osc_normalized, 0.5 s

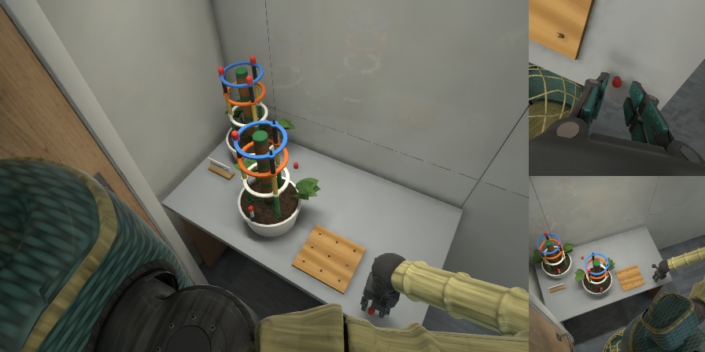R 404 -441 73, 0 0 -100, -4 -100 0, 36. Base. Camera 37 -346 1051, 56 30 -77, 37 -93 -10

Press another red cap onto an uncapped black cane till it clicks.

[0.002, -0.005, -0.274, 0.000, 0.000, 0.000, 0.35, 0.000, 0.000, 0.000]
